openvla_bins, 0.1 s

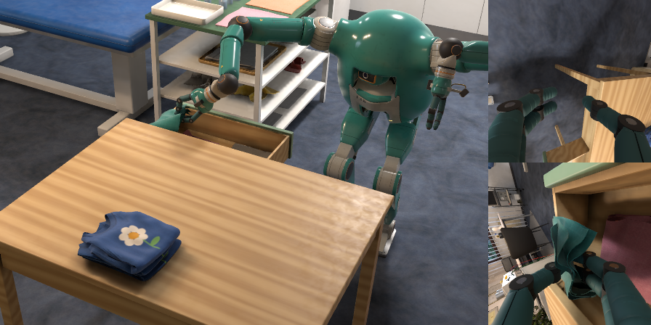R -230 -171 2446, -75 40 52, 56 81 18, 0, tips 0 -8 143, 12 7 146, -12 6 145. L 581 -120 2130, -21 96 18, -40 8 -91, 35, tips 0 27 145, 12 -26 147, -12 -26 146. Base. Camera 1978, 2 -84 -55

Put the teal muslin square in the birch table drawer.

131 132 128 131 128 131 0 128 128 128 128 128 128 128 128 128 128 128 128 128 128 128 71 128 128 128 128 128 128 128 128 128 128 128 128
